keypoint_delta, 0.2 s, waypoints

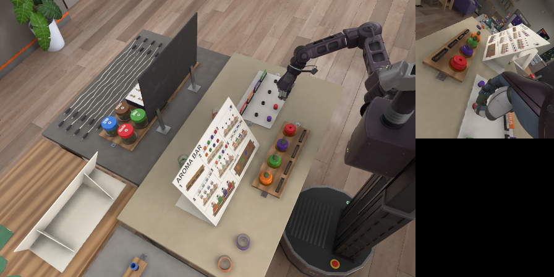R 273 1104 939, 0 100 1, -70 1 -72, 20, tips 13 23 104, 20 54 106, 6 56 105, -9 35 47, -18 35 43. Base. Camera 1201, -7 83 55, 100 8 0

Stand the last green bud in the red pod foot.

R503494445490501487510500508t501510497i499494499m499495498r500500500l500500500 B500500500
